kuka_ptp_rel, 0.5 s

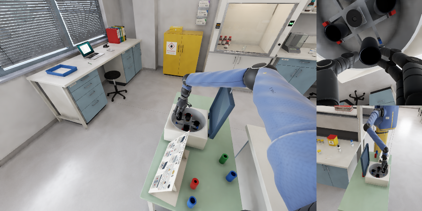R joints 87 37 -116 69 -57 7 3, 930 -375 215, 9 7 -99, -53 85 1, 42, tips 0 -33 176, 15 33 178, -15 30 178. Torso joints 910. Base. Head -11 40. Camera 143 -24 1015, 75 -14 -65, -19 -98 0

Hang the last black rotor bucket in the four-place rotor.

PTP_REL {A1 -2.72, A2 -1.18, A3 -0.28, A4 -2.33, A5 2.20, A6 -0.18, A7 -1.13}
GRIP(27.6)
SET_torso({t1 6.4})
